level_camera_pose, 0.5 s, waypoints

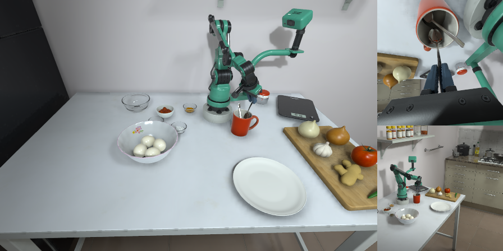R 267 356 689, 40 83 39, -63 -6 78, 7. Camera 513, 1 58 81, 100 -2 0
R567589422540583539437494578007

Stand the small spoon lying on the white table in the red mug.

R567598422539584538437494578005
